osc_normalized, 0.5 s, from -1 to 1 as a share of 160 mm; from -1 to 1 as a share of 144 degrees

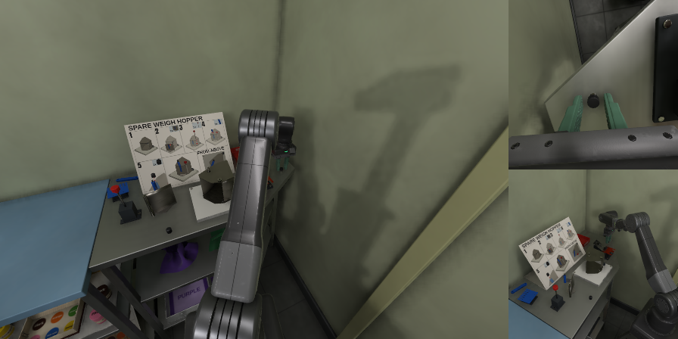R 675 -324 27, 0 1 -100, -12 99 0, 31. Base. Camera -82 -20 601, 79 -17 -59, -21 -98 0

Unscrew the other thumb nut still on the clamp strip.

[-0.020, 0.047, 0.291, 0.000, 0.001, -0.290, 0.50, 0.000, 0.000, 0.000]
